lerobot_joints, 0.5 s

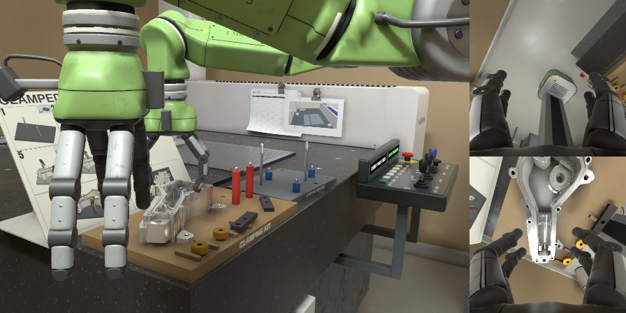R joints -28 29 34 33 139 119 -36, 571 62 961, -1 -1 -100, -91 -41 1, 78, tips 18 -47 146, 18 47 147, -18 46 146, -18 -47 146. L joints 31 -26 85 52 123 143 -148, 415 398 1024, 0 0 -100, 49 -87 0, 126, tips 18 74 147, 18 -74 147, -18 -74 147, -18 74 147. Torso joints 823. Base. Camera 174 664 1157, 40 -89 -20, -91 -42 2
{"right_j1.pos": -28.0, "right_j2.pos": 29.0, "right_j3.pos": 34.3, "right_j4.pos": 32.7, "right_j5.pos": 139.5, "right_j6.pos": 119.0, "right_j7.pos": -36.5, "right_grip.pos": 62, "right_thumb_x.pos": 18.5, "right_thumb_y.pos": -47.1, "right_thumb_z.pos": 146.3, "right_index_x.pos": 18.4, "right_index_y.pos": 46.9, "right_index_z.pos": 146.5, "right_middle_x.pos": -18.4, "right_middle_y.pos": 46.5, "right_middle_z.pos": 146.4, "right_ring_x.pos": -18.4, "right_ring_y.pos": -46.7, "right_ring_z.pos": 146.4, "left_j1.pos": 30.9, "left_j2.pos": -26.2, "left_j3.pos": 85.2, "left_j4.pos": 51.9, "left_j5.pos": 123.4, "left_j6.pos": 143.4, "left_j7.pos": -147.8, "left_grip.pos": 100, "left_thumb_x.pos": 18.4, "left_thumb_y.pos": 74.0, "left_thumb_z.pos": 146.6, "left_index_x.pos": 18.4, "left_index_y.pos": -74.1, "left_index_z.pos": 146.5, "left_middle_x.pos": -18.4, "left_middle_y.pos": -74.1, "left_middle_z.pos": 146.5, "left_ring_x.pos": -18.4, "left_ring_y.pos": 74.1, "left_ring_z.pos": 146.5, "t1.pos": 823.0, "forward.pos": 0.0, "left.pos": 0.0, "turn_left.pos": 0.0}

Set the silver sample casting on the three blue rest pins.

{"right_j1.pos": -28.2, "right_j2.pos": 31.6, "right_j3.pos": 30.9, "right_j4.pos": 31.7, "right_j5.pos": 141.6, "right_j6.pos": 115.4, "right_j7.pos": -36.0, "right_grip.pos": 62, "right_thumb_x.pos": 18.4, "right_thumb_y.pos": -47.4, "right_thumb_z.pos": 146.3, "right_index_x.pos": 18.4, "right_index_y.pos": 46.7, "right_index_z.pos": 146.5, "right_middle_x.pos": -18.4, "right_middle_y.pos": 46.5, "right_middle_z.pos": 146.3, "right_ring_x.pos": -18.4, "right_ring_y.pos": -47.4, "right_ring_z.pos": 146.3, "left_j1.pos": 30.9, "left_j2.pos": -26.2, "left_j3.pos": 85.2, "left_j4.pos": 51.8, "left_j5.pos": 123.4, "left_j6.pos": 143.5, "left_j7.pos": -147.9, "left_grip.pos": 100, "left_thumb_x.pos": 18.4, "left_thumb_y.pos": 74.0, "left_thumb_z.pos": 146.6, "left_index_x.pos": 18.4, "left_index_y.pos": -74.1, "left_index_z.pos": 146.5, "left_middle_x.pos": -18.4, "left_middle_y.pos": -74.1, "left_middle_z.pos": 146.5, "left_ring_x.pos": -18.4, "left_ring_y.pos": 74.1, "left_ring_z.pos": 146.5, "t1.pos": 823.0, "forward.pos": 0.0, "left.pos": 0.1, "turn_left.pos": 0.0}
